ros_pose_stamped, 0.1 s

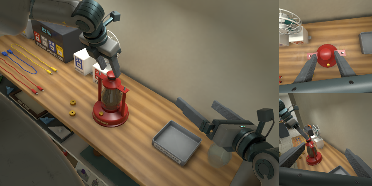R 571 -69 314, 42 87 -24, 82 -48 -30, 128. L 566 281 243, 39 3 -92, 8 -100 0, 56. Camera 44 -220 793, 61 42 -67, 64 -76 11
right_pose: {position: {x: 0.5710, y: -0.0686, z: 0.3142}, orientation: {x: -0.725, y: -0.308, z: -0.464, w: 0.405}}
right_gripper: {position: 0.1280}
left_pose: {position: {x: 0.5660, y: 0.2806, z: 0.2425}, orientation: {x: -0.980, y: -0.038, z: -0.197, w: 0.006}}
left_gripper: {position: 0.0563}

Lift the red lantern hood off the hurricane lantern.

right_pose: {position: {x: 0.5710, y: -0.0685, z: 0.3143}, orientation: {x: -0.725, y: -0.308, z: -0.465, w: 0.405}}
left_pose: {position: {x: 0.5743, y: 0.2805, z: 0.2224}, orientation: {x: -0.979, y: -0.038, z: -0.201, w: 0.006}}
